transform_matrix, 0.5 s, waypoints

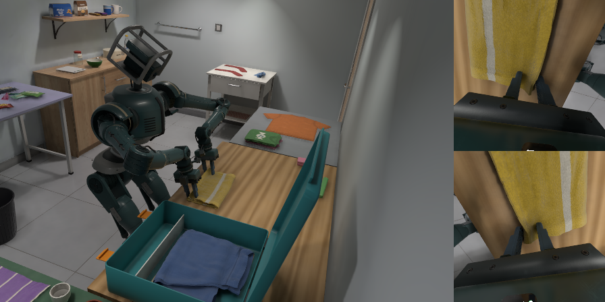R 375 -115 799, 26 5 -96, 97 -1 26, 29. L 365 105 799, 25 -7 -97, -97 1 -25, 30. Base. Camera 876 -1248 1646, -27 85 -45, 94 34 9
right matrix: -0.002 0.965 0.261 0.375 0.999 -0.011 0.052 -0.115 0.053 0.261 -0.964 0.799; gripper: 0.029
left matrix: -0.028 -0.967 0.252 0.365 -0.998 0.010 -0.069 0.105 0.064 -0.253 -0.965 0.799; gripper: 0.030
base: 0.000 0.000 0.000

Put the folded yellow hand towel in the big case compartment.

right matrix: -0.006 0.949 0.315 0.381 0.998 -0.013 0.057 -0.115 0.058 0.314 -0.948 0.798; gripper: 0.015
left matrix: -0.031 -0.953 0.302 0.372 -0.997 0.009 -0.072 0.105 0.066 -0.303 -0.951 0.796; gripper: 0.016
